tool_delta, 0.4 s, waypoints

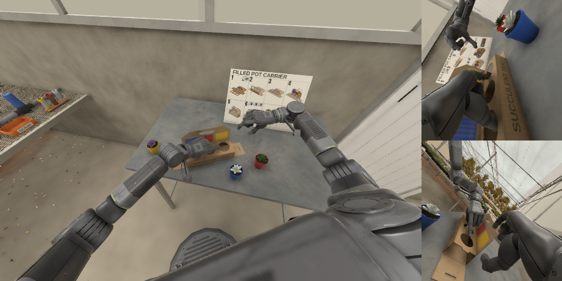R 153 459 451, -65 76 3, -74 -63 -21, 42, tips 15 8 118, 15 86 119, 6 44 74, -10 40 66, -21 39 59. L -26 557 404, 7 86 51, -91 26 -32, 73, tips 15 8 124, 18 -116 119, 6 -43 74, -10 -40 66, -21 -39 60. Base. Head -19 49. Camera 595, 0 76 65, 100 0 0

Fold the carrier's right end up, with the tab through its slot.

R500500500t500500500m500500500l500500500 L500501499500500500499t500499501i500498499m500500500r500500500l501500499 B500500500
